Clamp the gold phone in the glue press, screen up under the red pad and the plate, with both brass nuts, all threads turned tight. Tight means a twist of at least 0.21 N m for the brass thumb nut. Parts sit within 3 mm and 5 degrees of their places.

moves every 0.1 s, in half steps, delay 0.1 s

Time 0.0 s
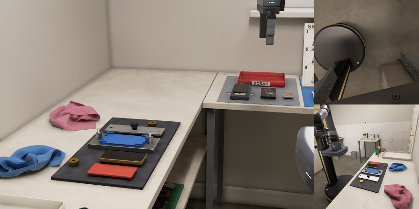C519 R575561572501600499507500600110e595471496

hold
B504497500
B515491500
B529483500
R494502503 B540476500
B544474500
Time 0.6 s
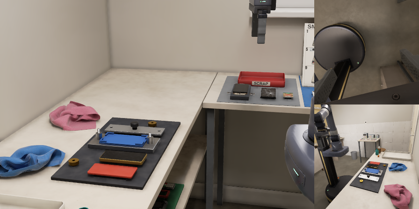C519 R567561577501600500507500600110e589471500

B542475500
B533480500
B521487500
hold
hold
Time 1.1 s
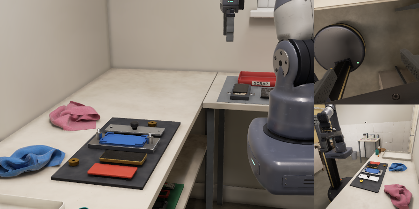C519 R549562590501600499507501600110e570471514

hold
hold
hold
hold
hold
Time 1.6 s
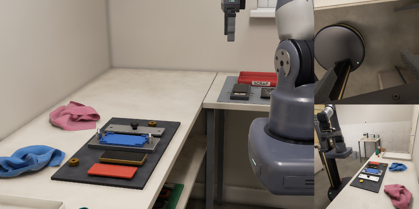C519 R550561589501600499507500600110e570471514

R488510489
R472524477500502500495
R453540462500504500500
R438552451500504500496
R432556446500504500500
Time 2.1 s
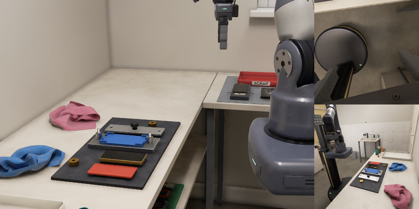C519 R543568584501600500509500600102e569471513

R430558445499506502496
R430558445499506502500
R431558448500504500497
R431558448500504500500
R430558445499504502496
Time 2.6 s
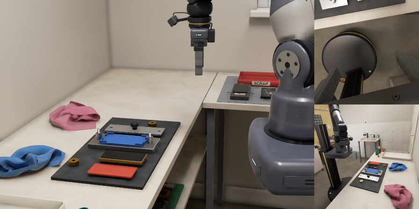C519 R523584569502600500513500599095e561472514

R432558446501504503500
R429558447501506503497
R431556448499506502500
R432558446499504502497
R432558446499504502500
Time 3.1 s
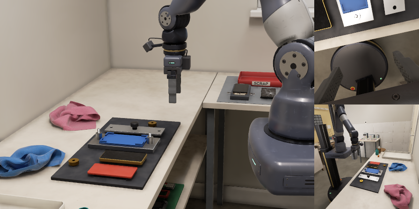C519 R504600554501600500518500598085e547477517

R431558448499504502496
R431558448500504500500
R433556449500506500497
R431556448499506502500
R434554450499504502500
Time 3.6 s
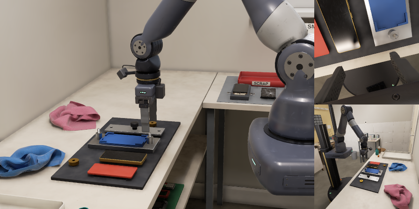C519 R484617539501600500523499597078e528486517

R447544459
R466528474499502502500
R484514488
R496504495499500502497
R500498500500500500497
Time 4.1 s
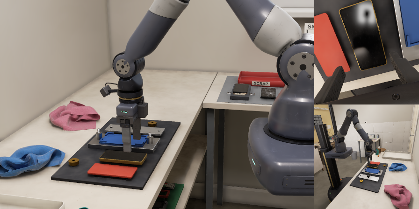C519 R474626532500600500525500597078e516495515

hold
R502498501
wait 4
R503498499
R504498500
hold
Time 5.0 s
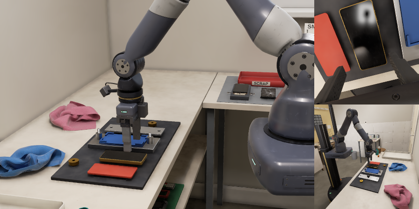C519 R474626531501600500525500597075e516495515

R502498501
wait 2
R490512506
R482526513
R479540513
R482546513
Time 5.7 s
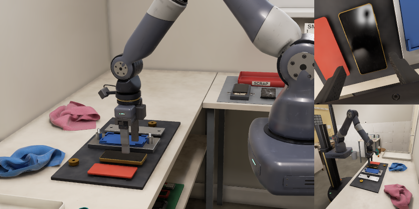C519 R472628533501600500525500597075e514498516

R489540508
R498528503
R503514499
hold
hold
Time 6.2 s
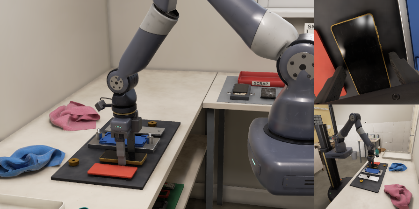C519 R469638535501600500525500597075e508505518

R500498500500500500475
hold
R503500499
hold
hold
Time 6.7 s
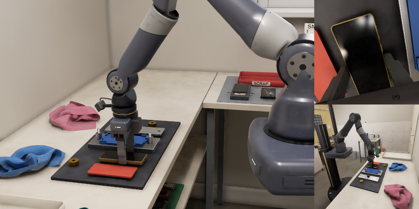C519 R469638535501600500525500597060e508505518

hold
R502496501
R502482501
R501462503
R500442521
R499434543
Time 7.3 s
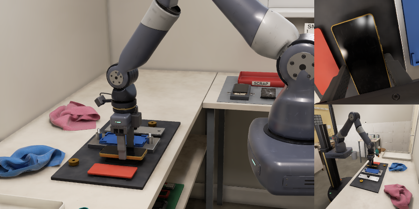C519 R469634535501600500525500597059e510503518

R497454571
R494482593
R494500600
R495508596
R498522561
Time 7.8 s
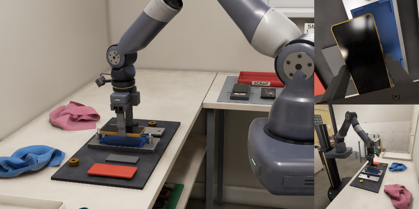C519 R468625557501600499525500597059e515501527

R501530523
R502520505
hold
R501498498
hold
hold
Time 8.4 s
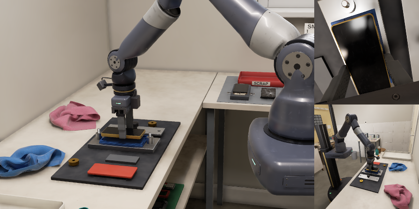C519 R468630563501600500525500597059e514507532

hold
R501506498494500506500
R498514499490500510500
R500512500492500509500
R500506500495500504500
R504502497
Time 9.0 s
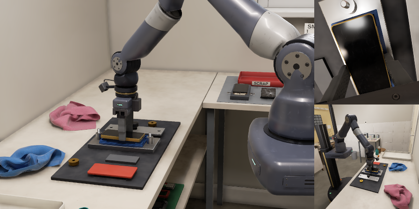C519 R467633563496600495525506597059e514508534

R505502498499500497500
R506500501500500496500
R503502502501500494500
R502506501506500494500
R501510498510500494500
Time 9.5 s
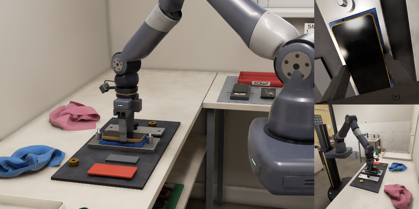C519 R468633563498600495525506597059e514509535

R501508498507500495500
hold
hold
R501494498493500501500
R499488497487500502500
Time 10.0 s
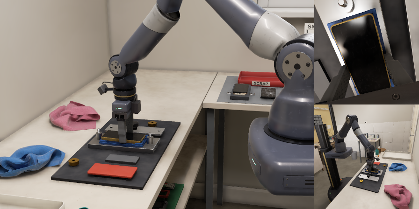C519 R468634563500600500525500597059e513509533

R498490499491500504500
R498498499
R504502497497500501500
R505502498499500497500
R506500501500500496500
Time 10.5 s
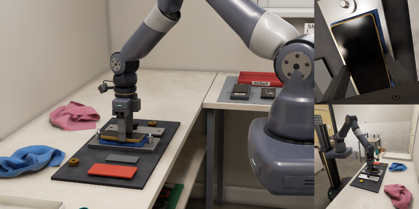C519 R467633563498600493525507597059e514510535

R503502502501500494500
R502506501506500494500
R501508498510500494500
R501506498507498495500
hold
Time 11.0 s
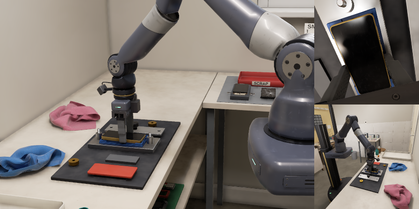C519 R468634563502600498525501597060e512510533

R503504499500500500500
hold
hold
R504498497493500501500
R505494496486500501500
R505496498488500498500
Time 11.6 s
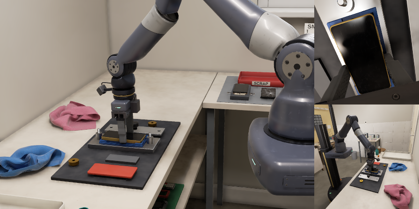C519 R468634563503600498525502597059e512510533

R503500502498500495500
R503502502507500495500
R500504500511500497500
R500502500508500498500
hold
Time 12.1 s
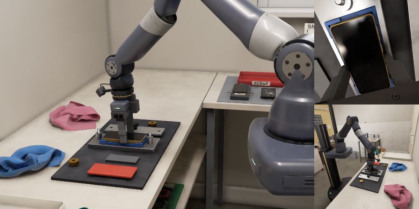C519 R468634563507600498525501597059e511512534

hold
R503500499500500500513
hold
hold
hold
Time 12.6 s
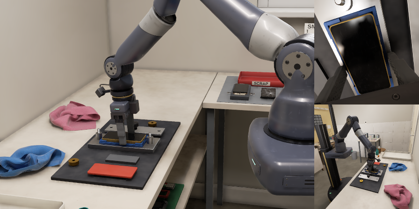C519 R468634563507600498525500597072e511512533

R501496498
R501480498
R502460492
R502452464501500503500
R504456431
R503472408501500503500
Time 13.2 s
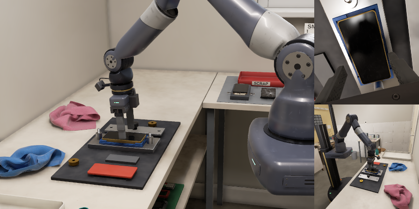C519 R468628560506600498525500597072e513506530

R503486396501500503500
R504494395501500503500
R503496392501500503500
R504496395500500504500
R504494399500500504500
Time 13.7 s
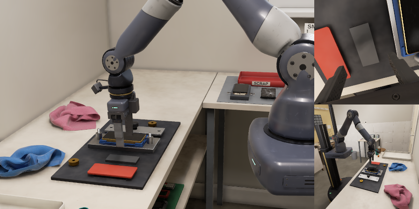C519 R469624532503600500525499597072e514497514

R504496420
R502498446499500502500
R503498474
R502498492
hold
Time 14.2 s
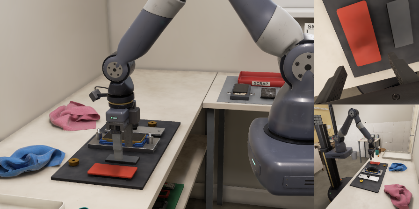C519 R469623514501600500525499597072e514493504

hold
R488516505
R478534506
R476550507
R477556508
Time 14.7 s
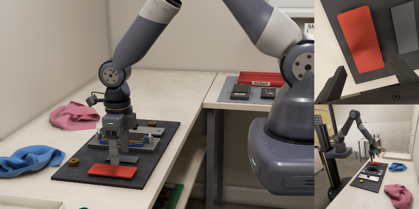C519 R467627514501600500525500597072e511497504

R485548506
R496532503
R503516499
hold
hold
